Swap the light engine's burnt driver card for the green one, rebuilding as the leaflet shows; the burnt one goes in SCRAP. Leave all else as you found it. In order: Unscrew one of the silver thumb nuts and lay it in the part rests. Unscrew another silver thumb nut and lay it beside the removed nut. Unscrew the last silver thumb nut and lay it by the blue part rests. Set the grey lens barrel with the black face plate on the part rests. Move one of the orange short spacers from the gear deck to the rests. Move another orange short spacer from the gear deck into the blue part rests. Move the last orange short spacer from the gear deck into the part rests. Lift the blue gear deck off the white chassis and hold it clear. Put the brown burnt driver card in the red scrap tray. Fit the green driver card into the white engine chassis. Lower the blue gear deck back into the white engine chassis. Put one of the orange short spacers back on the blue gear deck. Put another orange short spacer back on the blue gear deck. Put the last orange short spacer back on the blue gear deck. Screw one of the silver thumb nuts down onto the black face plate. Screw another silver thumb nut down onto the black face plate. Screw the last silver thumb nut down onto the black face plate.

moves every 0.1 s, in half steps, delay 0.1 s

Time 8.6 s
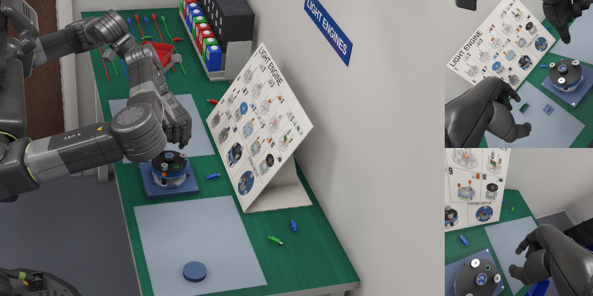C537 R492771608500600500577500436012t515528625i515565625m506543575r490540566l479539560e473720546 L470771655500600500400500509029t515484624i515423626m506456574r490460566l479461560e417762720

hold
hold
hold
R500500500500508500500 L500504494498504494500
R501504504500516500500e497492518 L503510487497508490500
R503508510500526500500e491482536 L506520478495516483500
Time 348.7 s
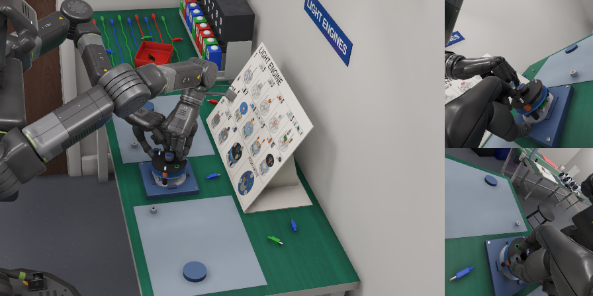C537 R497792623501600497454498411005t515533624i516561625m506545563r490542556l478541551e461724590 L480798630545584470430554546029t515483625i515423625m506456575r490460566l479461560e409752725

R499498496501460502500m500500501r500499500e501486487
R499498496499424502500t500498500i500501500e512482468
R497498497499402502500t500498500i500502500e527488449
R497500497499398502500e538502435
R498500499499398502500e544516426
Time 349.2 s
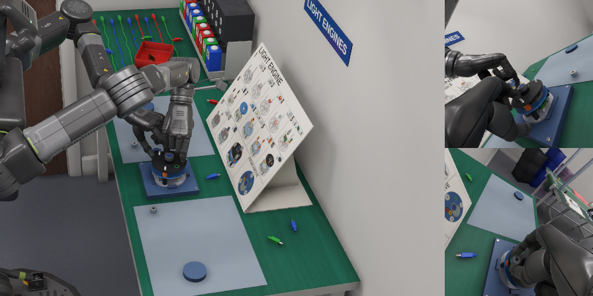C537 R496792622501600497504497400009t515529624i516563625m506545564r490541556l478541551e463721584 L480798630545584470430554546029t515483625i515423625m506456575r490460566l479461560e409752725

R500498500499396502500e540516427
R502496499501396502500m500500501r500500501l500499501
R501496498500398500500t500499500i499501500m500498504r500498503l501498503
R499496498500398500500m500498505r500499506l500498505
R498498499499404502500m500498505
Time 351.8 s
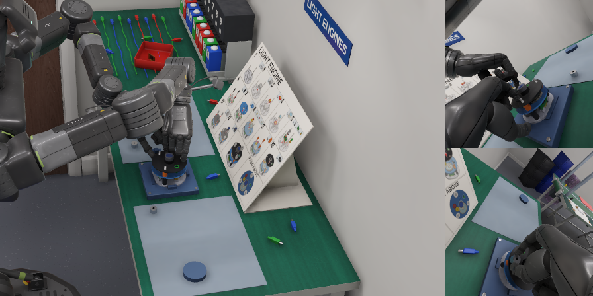C537 R496792623501600497496497400004t514532624i516560625m507544566r490540559l479540553e470730578 L480798630545584470430554546029t515483625i515423625m506456575r490460566l479461560e409752725

R499500496502554499500e466468549 Li500506500
R501498496502548499500t504510497i500491497m500501498r499501498l500501499e456462552
R503496497501542498500t504511497i501491497e462478550
R504496499502526499500r500501499
Rr500502499
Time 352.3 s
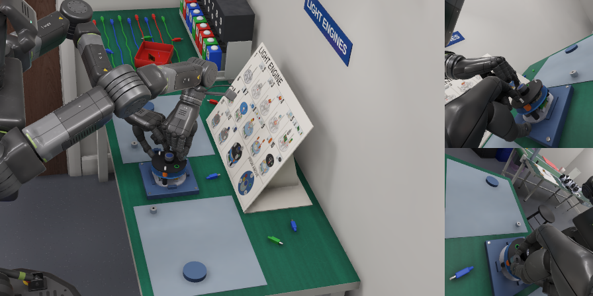C537 R497792623501600497453498412005t514533624i516560625m507545563r490542556l478542551e461724589 L480798630545584470430554546028t515483625i515423626m506456575r490460566l479461560e409752725

Ri502489496
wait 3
Rt503508498i501491497
R499498496499492498500t501503499i500496499
R498498494500460500500t500499500i500501500e501482487 Li501505499
R496498495499422502500t500499500i500501500e510476468
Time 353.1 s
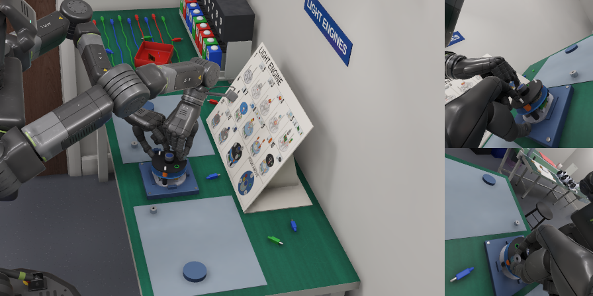C537 R497792623501600497452498412005t514533624i516561625m507545563r490543556l478542551e460724590 L480798630545584470430554546028t515483625i515423626m506456575r490460566l479461560e409752725

R499498496499400502500t500499500i500502500e523480448
R498498499499396502500t500499500i500503500e534494435
R498498499499394502500t500499500e543510424
R499498498499396502500e541514422
R501496498501396502500t500499499
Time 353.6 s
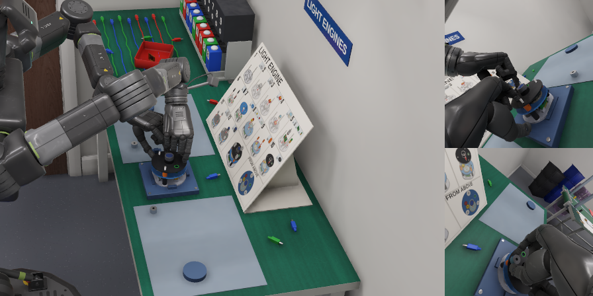C537 R497792622501600497528497404010t514530624i516564625m507545563r490543556l478542551e467721577 L480798630545584470430554546028t515483625i515423625m506456575r490460566l479461560e409752725

R499498498501396502500t500499500m500500502r500499501l500499501e520490428
R498498499499396502500
R499498498498404501500m500499503r500499502
R499496498500436500500m500499505l500500502
R498498499500474500500i499501500m499499507r500499506l501499505
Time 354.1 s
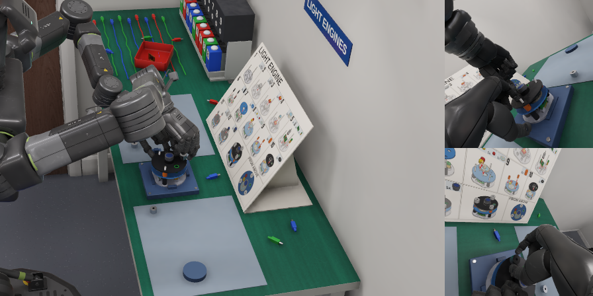C537 R497792623501600497592498462011t514529624i516565625m507544565r490542557l478541552e472719558 L480798630545584470430554546028t515483625i515423625m506456575r490460566l479461560e409752725

Rt500499500m500498504r500499504l501499504 Li501505500
Rm500499503
Rt501499500m500500502r500500502l500500502
hold
Rm500501502r500500502l500500502
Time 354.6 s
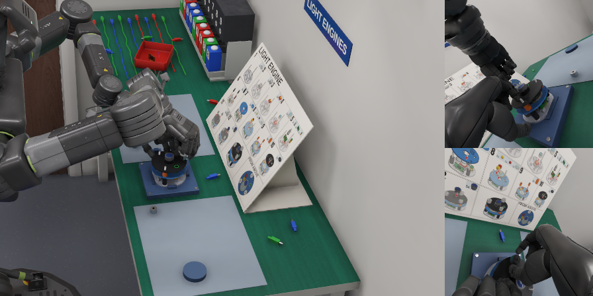C537 R497792623502600497596498473012t515528624i515566625m507543572r490541563l478540557e472719556 L480798630545584470430554546029t515483625i515423625m506456575r490460566l479461560e409752725

R501498496r500500502
Rm500501502r500500502l501500501
Rl501500501
Rr500499501
R499498498r500499501
Li500506500
Rt500505500i500495500
R498500499
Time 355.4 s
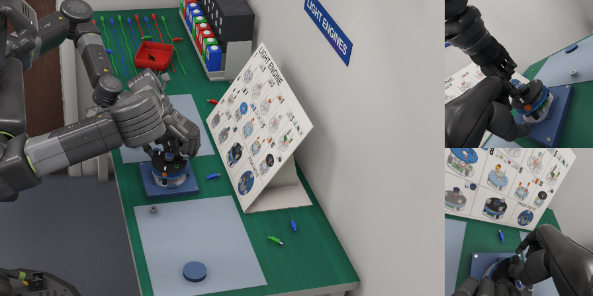C537 R497792622502600497596498473012t515528624i515566625m507544574r490540566l479540559e472719555 L480798630545584470430554546028t515483625i515423626m506456575r490460566l479461560e409752725

Ri501495500
Rt500499500i501494500
hold
Rt500505499i500496499
R499500498500522500500t501510498i501493497m500500497r500500498l500500498 Li501505499
R498500499502560499500t501513497i502490496r500500497
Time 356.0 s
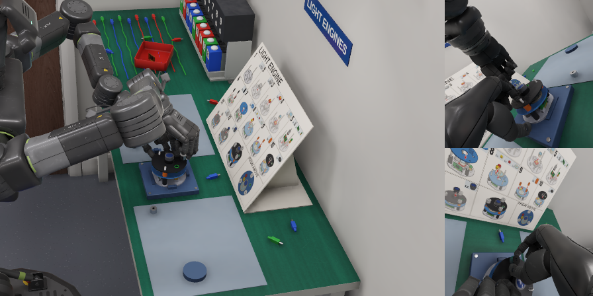C537 R497792622502600497596498473007t515530625i516560626m507544574r490540566l479540559e472719555 L480798630545584470430554546028t515483625i515424626m506456575r490460566l479461560e409752725

R498498501501590498500m500500497r500500497l501500497e491516573
R500498500501602498500t502512497i502489497m500500497r500500497
R500498500501604496500m500500497r500500497l501500498e498548567
R499498498501606498500t504512497i501489496m500500497r500500497l500500498e506572552
R499500498501604498500e496550553
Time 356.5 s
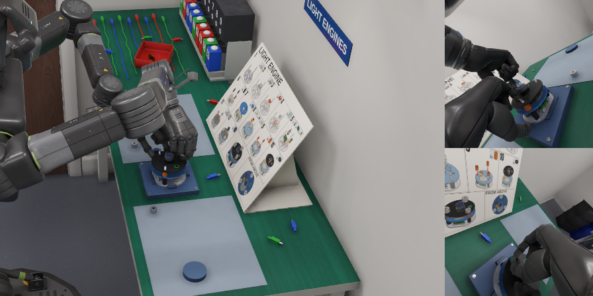C537 R497792623501600497556497417005t513532624i517559626m507544570r490540562l479540556e471725570 L480798630545584470430554546028t515483625i515423625m506456575r490460566l479461560e409752725

R499500498501606498500t505511497m500500497r500500497l500500498e481516559
R499498498501594496500e473490553 Li500505500
R499498498501572498500i501490497m500500497r500501498l500501498e474484542
R499498498502552499500e465468547
R499500498502546499500m500500497r499501499e457464553
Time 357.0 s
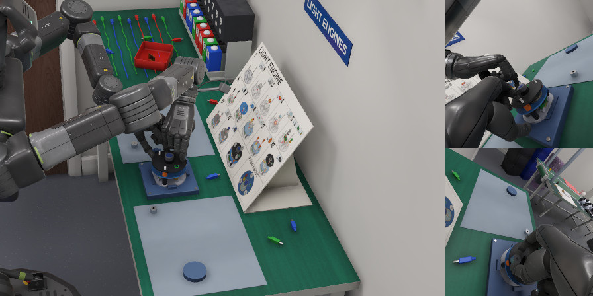C537 R497792623501600497478497402005t514532624i516560625m507544566r491540558l479540553e468729582 L480798630545584470430554546028t515483625i515423625m506456575r490460566l479461560e409752725

R503496497501542498500e458476551 Le502498499
R504496499502528499500m500501498r500501499l500501499 Le500508500
hold
hold
Rr499501499
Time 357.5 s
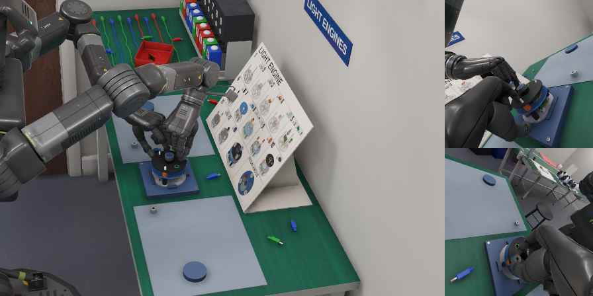C537 R497792623501600497451498413005t514533624i515561626m507545562r490541557l478541551e460725591 L480798630545584470430554546028t515483625i515423625m506456575r490460566l479461560e409753725

hold
Rt502505499i501494498r500501500
Rt499500500i500499500r501499500
R499498496500478500500t500499500i500501500 Li501505499
R496500495500440500500t500498500i500501500e506476478
R495498495499410502500t501498500i500501500e519476455
R497498497499398504500t500497500i499503500e531488440
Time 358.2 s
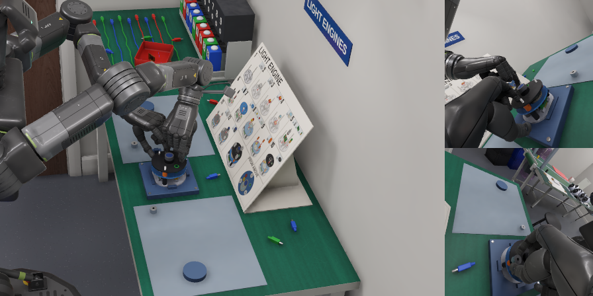C537 R497792623501600497475498403008t514531624i515563626m507545562r491541556l478542551e460722589 L480798631545584470430554546028t515483625i515423625m506456575r490460566l479461560e409753725

R499500498499396502500t500497500i500504500e539504431 Li501504500
R499498498499396502500t500497500e545518423
R500494500501396502500t500499500m500500501r500500501l500500501e541514422
R499498498501398502500m500499505r500499504l500499504
R499496498500398500500i500499499m500498507l500499503
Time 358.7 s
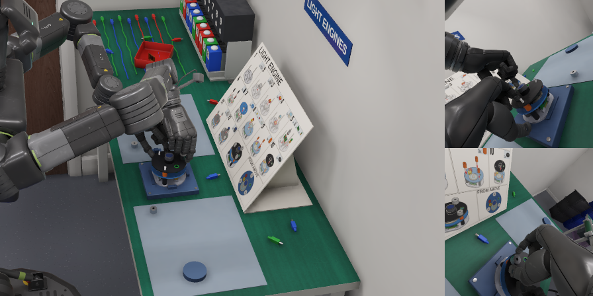C537 R497792623501600498560498420014t514527624i515567626m507545563r491541557l478542552e470723571 L480798631545584470430554546028t515483625i516423625m506456575r490460566l479461560e409753726

R499500496498396501500m499499508r499499506l501498505 Li500504500
R499498498498418501500r499500505l500500503
R499498498500456500500m500500505l500500503
Rm500500502r500500502l500500502
Rm500500502r500500502
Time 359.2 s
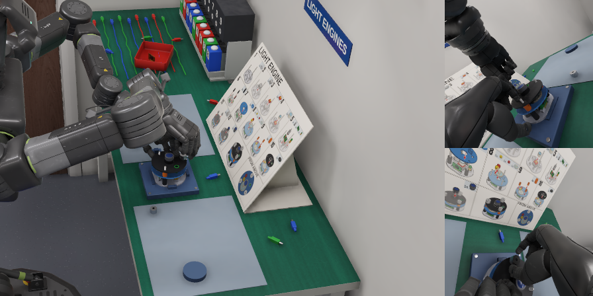C537 R497792623502600497596497473012t514528624i515566625m506543573r490540564l478540558e473720556 L480798630545584470430554546028t515483625i515423625m506456575r490460566l479461560e409753726

hold
R499498496t501503500i500498500l501499501
Rt501505500i500496500
Rt500505500
Rt500500499i500496500
R499500496500502500500t500499500i500496500
